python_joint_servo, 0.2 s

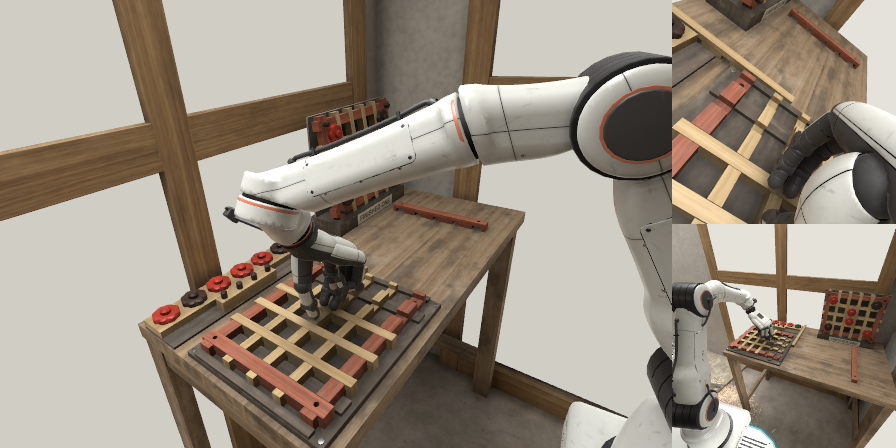R joints -12 21 92 -60 95 89, 619 -2 57, 2 7 -100, -10 -99 -8, 22, tips 22 44 176, 33 86 177, 9 87 177, -14 57 93, -30 56 84. Torso joints 343. Base. Camera 250 480 524, 50 -75 -44, -84 -54 -6
arm.servo_j([-0.204, 0.370, 1.598, -1.053, 1.658, 1.546])
arm.gripper.move(0.022)
arm.move_thumb(0.022, 0.044, 0.176)
arm.move_index(0.033, 0.086, 0.177)
arm.move_middle(0.009, 0.087, 0.177)
arm.move_ring(-0.014, 0.057, 0.093)
arm.move_little(-0.030, 0.056, 0.084)
torso.move(0.343)
base.move(0.000, 0.000, 0.000)

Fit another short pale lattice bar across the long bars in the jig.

arm.servo_j([-0.202, 0.379, 1.608, -1.030, 1.636, 1.553])
arm.gripper.move(0.026)
arm.move_index(0.034, 0.091, 0.178)
arm.move_middle(0.009, 0.091, 0.178)
torso.move(0.342)
